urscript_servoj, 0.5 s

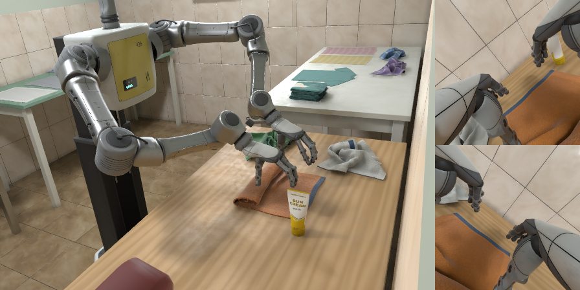R joints 50 39 -70 99 12 -66 80, 718 -113 93, 20 1 -98, 98 4 20, 100, tips 9 -8 134, 25 107 135, 7 111 135, -12 111 131. L joints 88 35 -122 93 16 -43 122, 732 43 93, 20 -4 -98, -96 19 -20, 100, tips 9 8 134, 24 -107 137, 7 -111 136, -12 -111 132. Torso joints 754. Base. Camera 1066 -1055 686, -46 79 -42, 88 46 -9
servoj([0.8799, 0.6872, -1.2222, 1.7264, 0.2114, -1.1476, 1.3968]) # right
rq_move(8) # right
set_thumb([0.009, -0.008, 0.134]) # right
set_index([0.025, 0.107, 0.135]) # right
set_middle([0.007, 0.111, 0.135]) # right
set_ring([-0.012, 0.111, 0.131]) # right
servoj([1.5363, 0.6082, -2.1275, 1.6208, 0.2719, -0.7510, 2.1303]) # left
rq_move(9) # left
set_thumb([0.009, 0.008, 0.134]) # left
set_index([0.024, -0.107, 0.137]) # left
set_middle([0.007, -0.111, 0.136]) # left
set_ring([-0.012, -0.111, 0.132]) # left
set_torso([0.754])
set_base([0.000, 0.000, 0.0000])

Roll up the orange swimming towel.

servoj([0.9295, 0.6596, -1.2170, 1.6056, 0.3156, -1.0819, 1.3214]) # right
rq_move(98) # right
set_thumb([0.013, 0.011, 0.134]) # right
set_index([0.025, 0.087, 0.136]) # right
set_middle([0.007, 0.090, 0.135]) # right
set_ring([-0.012, 0.090, 0.131]) # right
servoj([1.5596, 0.5680, -2.1631, 1.5092, 0.3861, -0.6482, 2.0888]) # left
rq_move(88) # left
set_thumb([0.013, -0.010, 0.134]) # left
set_index([0.025, -0.094, 0.136]) # left
set_middle([0.007, -0.090, 0.136]) # left
set_ring([-0.012, -0.090, 0.132]) # left
set_torso([0.752])
